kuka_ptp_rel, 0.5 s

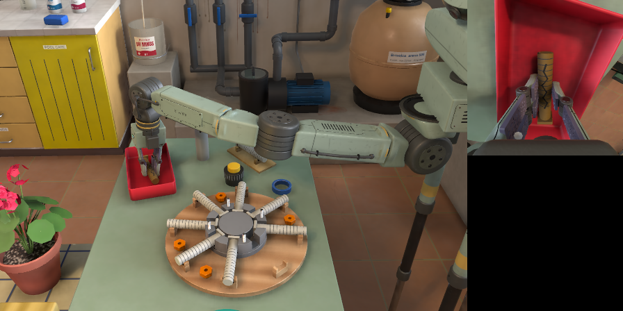R joints -14 100 93 44 83 89 32, 932 -101 27, 10 -2 -99, 88 47 8, 20. Torso joints 608. Base. Camera 626 929 775, 5 -83 -56, -100 -4 -2

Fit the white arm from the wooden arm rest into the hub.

PTP_REL {A1 -0.02, A2 -0.02, A3 0.01, A4 0.07, A5 0.01, A6 -0.02, A7 -0.05}
GRIP(34.2)
